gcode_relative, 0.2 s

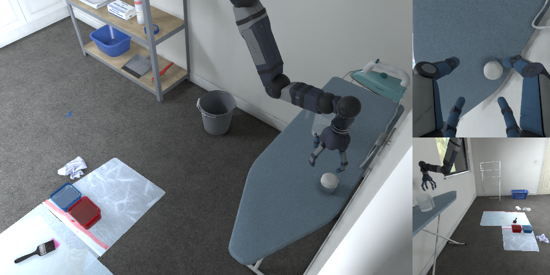R 402 -202 1030, 0 0 -100, 70 -71 1, 109, tips 0 -63 146, 62 0 147, 0 62 146, -62 0 147. Base. Camera 229 -1039 1994, -22 62 -76, 95 32 -1

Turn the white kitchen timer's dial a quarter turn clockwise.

M2
